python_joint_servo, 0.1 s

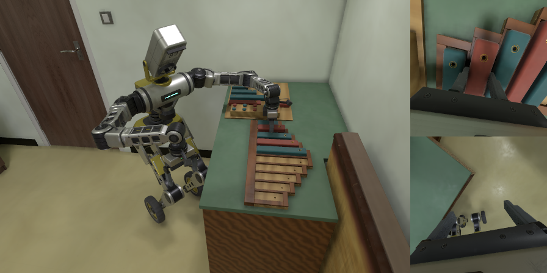R joints 101 42 -91 85 -82 97 -137, 502 -229 899, 0 0 -100, 0 -100 0, 110. L joints 70 59 -60 92 -102 102 69, 475 356 829, 4 3 -100, 65 -76 0, 43. Torso joints 269. Base. Camera 1179 -609 1652, -64 48 -60, 64 77 -7
right.servo_j([1.767, 0.739, -1.586, 1.478, -1.437, 1.700, -2.395])
right.gripper.move(0.110)
left.servo_j([1.224, 1.030, -1.042, 1.602, -1.788, 1.783, 1.206])
left.gripper.move(0.043)
torso.move(0.269)
base.move(0.000, 0.000, 0.000)

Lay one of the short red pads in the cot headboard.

left.servo_j([1.209, 1.034, -1.045, 1.609, -1.792, 1.767, 1.210])
left.gripper.move(0.033)
